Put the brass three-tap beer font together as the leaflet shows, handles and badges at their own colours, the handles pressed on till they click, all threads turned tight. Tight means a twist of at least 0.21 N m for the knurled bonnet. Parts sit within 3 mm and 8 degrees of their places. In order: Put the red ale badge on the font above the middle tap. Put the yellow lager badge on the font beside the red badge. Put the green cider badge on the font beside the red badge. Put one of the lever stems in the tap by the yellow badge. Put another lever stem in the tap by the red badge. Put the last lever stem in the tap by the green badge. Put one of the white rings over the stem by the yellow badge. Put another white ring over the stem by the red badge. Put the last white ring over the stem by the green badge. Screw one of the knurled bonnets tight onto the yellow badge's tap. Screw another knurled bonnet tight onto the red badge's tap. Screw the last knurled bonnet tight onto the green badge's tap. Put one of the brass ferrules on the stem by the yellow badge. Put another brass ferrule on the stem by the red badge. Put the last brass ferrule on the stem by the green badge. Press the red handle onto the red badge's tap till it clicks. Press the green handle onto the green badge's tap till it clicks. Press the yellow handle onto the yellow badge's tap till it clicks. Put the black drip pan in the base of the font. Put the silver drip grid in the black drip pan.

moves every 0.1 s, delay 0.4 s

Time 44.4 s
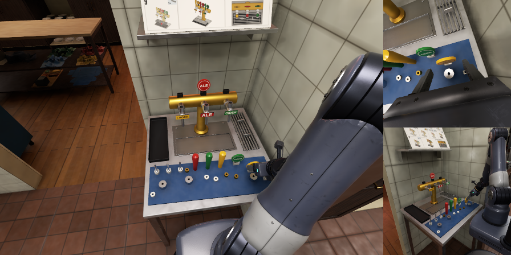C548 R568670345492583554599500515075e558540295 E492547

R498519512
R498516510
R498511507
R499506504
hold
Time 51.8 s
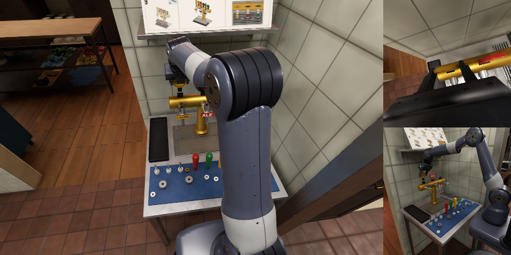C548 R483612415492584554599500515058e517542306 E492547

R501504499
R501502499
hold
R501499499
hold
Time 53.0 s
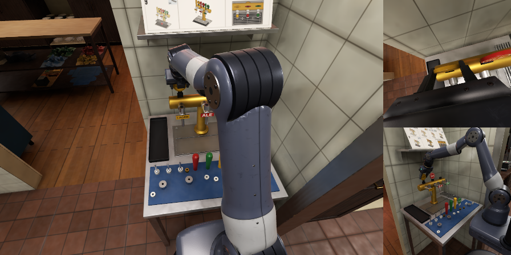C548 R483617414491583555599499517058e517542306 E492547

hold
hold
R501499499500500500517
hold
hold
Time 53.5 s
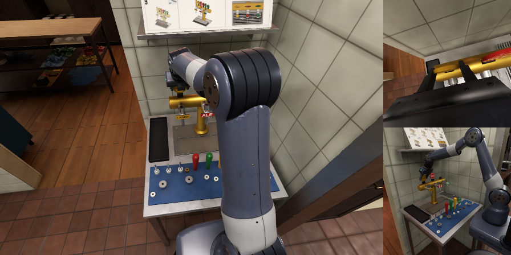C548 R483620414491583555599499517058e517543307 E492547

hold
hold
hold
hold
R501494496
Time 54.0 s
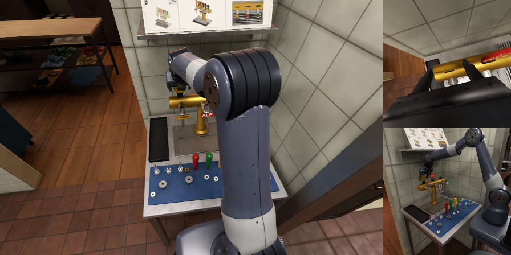C548 R483620414491583555599499517075e517543307 E492547

R502488491
R505483482
R509483473
R514493464
R519504458
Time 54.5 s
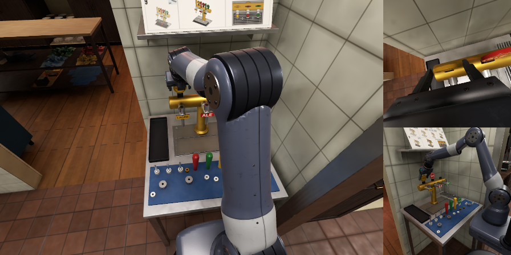C548 R483618413491583555599499517075e517542306 E492547

R524513458
R528516460499501500500
R533519464
R536522467
R538523469
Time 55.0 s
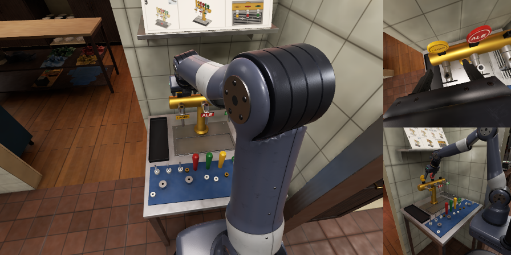C548 R490615396491583556599499517075e522535292 E492547

R537522470499501500500
R537522470
R537522470
R538523469500501500500
R538522469
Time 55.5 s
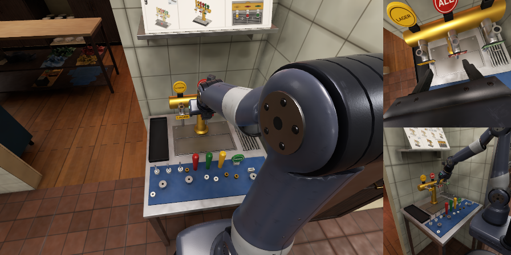C548 R509627378491583555599500516075e529531278 E492547

R538522469499501500500
R538523470
R536525474
R533526478500501499500
R527529487
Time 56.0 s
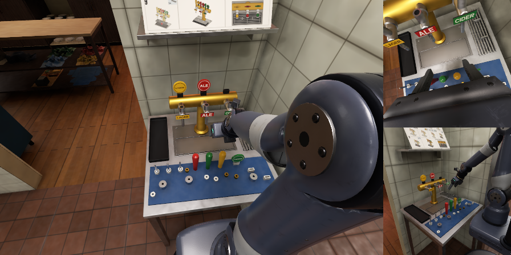C548 R531640360492583555599501514075e533530270 E492547

R522531497
R518534504
R516536507
R514535508
R509525507
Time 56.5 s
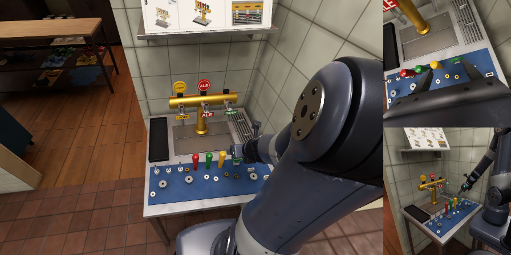C548 R545652351493583555599500513075e536531276 E492547

R505513505
R501505502
hold
hold
hold
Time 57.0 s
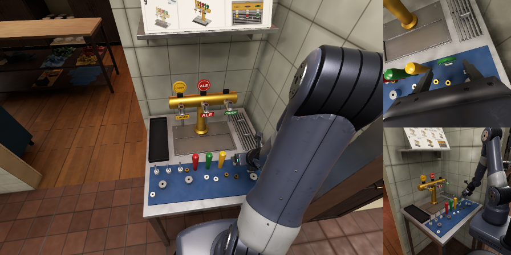C548 R552669355493584554599500513075e547539299 E492547

hold
R500500500
R499500500
R499500501
hold
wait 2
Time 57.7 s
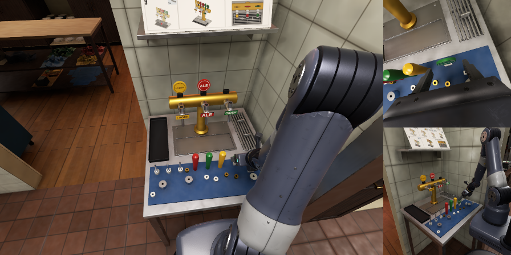C548 R552670355493583555599500513075e548540302 E492547

R499503501
R499507504
R498513508
R497517511
R497518511
R499515510
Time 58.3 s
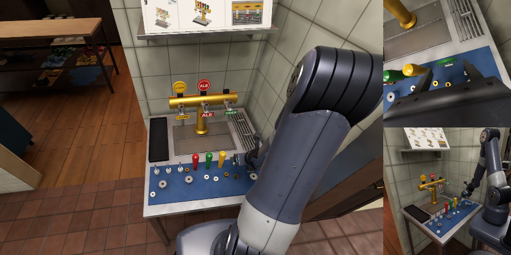C548 R552671356493583555599500513075e548540303 E492547

R500511508
R500507504
hold
R500500500
hold
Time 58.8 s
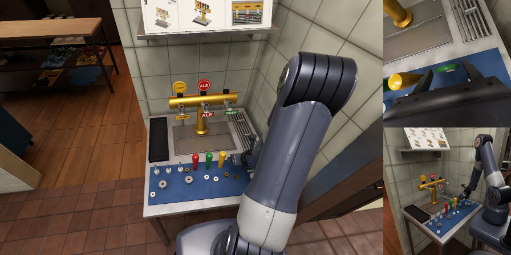C548 R551679361493583555599500513075e550547314 E492547

R500500500500501500479
hold
hold
R500499499
hold
hold
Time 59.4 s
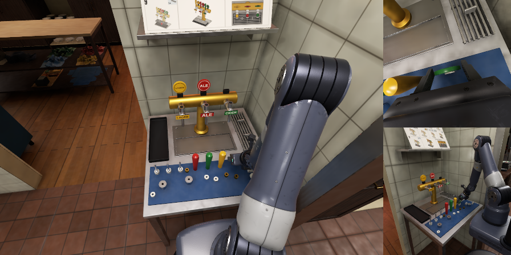C548 R551681362494583555599500512065e550549316 E492547

R500500499500500500495
hold
hold
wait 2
R500494499
R500487500
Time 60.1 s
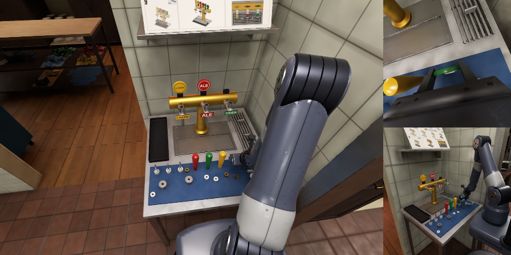C548 R551681362494583555599500512058e550549316 E492547

R499476502
R498468504500499500500
R498466507
R499468510
R498469511
R497469513
R497469515
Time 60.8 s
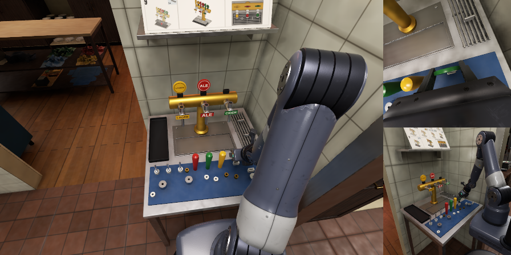C548 R550672363493584555599500513058e546542307 E492547

R497470516
R495465521
R494459526
R494455529
R493456529500499500500
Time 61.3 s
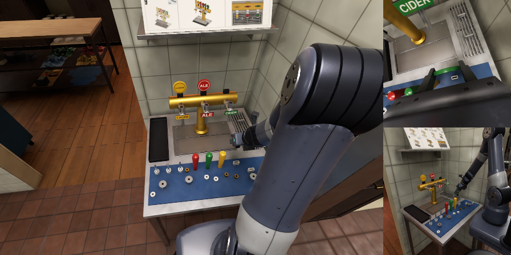C548 R549655370493583555599500513058e541535293 E492547

R493456530
R493456530
R493459531
R493463533
R493474539
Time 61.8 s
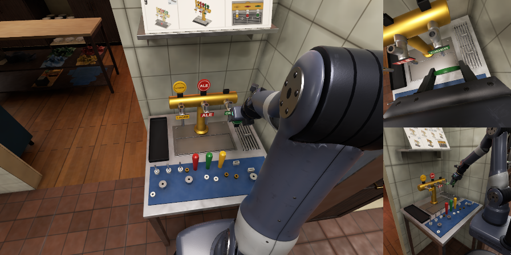C548 R545633384493584554599500514058e537533286 E492547

R492487546
R492497547500499500500
R492500545
R495500534
R497500520
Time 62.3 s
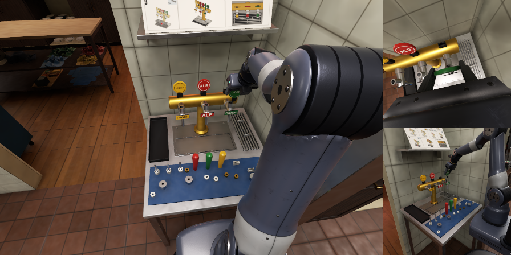C548 R541613402493584554599500514058e536535292 E492547

R499499509
hold
R500499500
hold
hold
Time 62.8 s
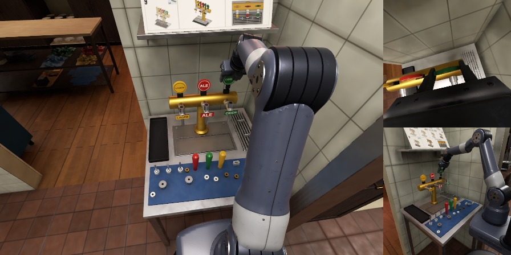C548 R537613422492584554599500515058e536542309 E492547

hold
hold
hold
R501499498
hold
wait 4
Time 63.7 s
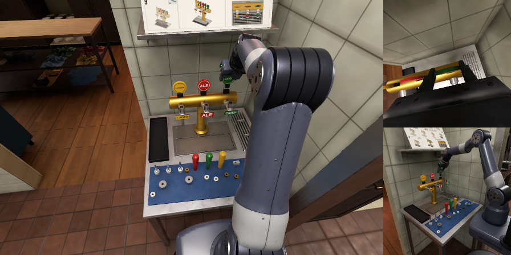C548 R537612423492584554599500515058e536543309 E492547

R500501500
R500504500500500501500
R500506501
R501507501
R501507500500501500500
R500506499
R500505499
R501504500
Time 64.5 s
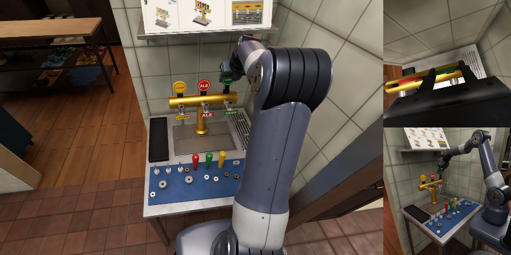C548 R537614423491584554599501515058e536543310 E492547

hold
hold
R501501499
R501503499
R501505499
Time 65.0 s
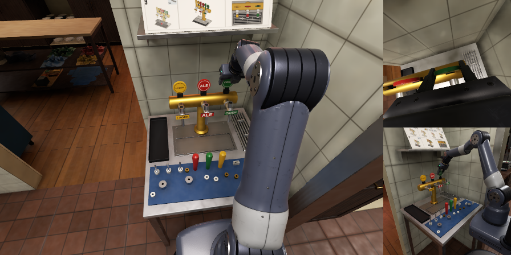C548 R537617424492584554599501514058e536544311 E492547

R501506499
R501504499
R501502499
hold
hold
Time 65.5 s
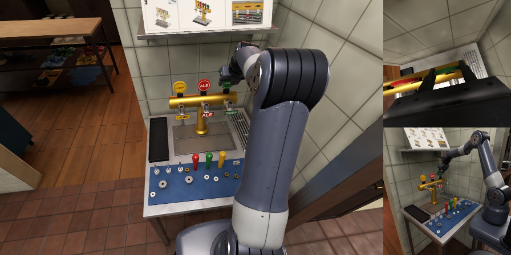C548 R537619423492584554599501514058e536544312 E492547

R500500499
R500499499500500500517
hold
hold
hold
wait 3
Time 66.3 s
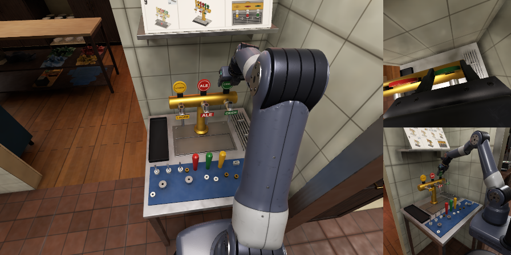C548 R537620423491584554599501514069e536544312 E492547

hold
hold
hold
R501494495
R501488490500500500460
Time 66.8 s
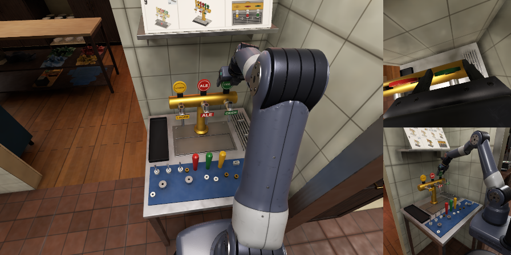C548 R537620423492584554599501514075e536544312 E492547

R500483482500499500460
R497484474499498499460
R491492464498497499464
R486504458497497499500
R483512455497496499500
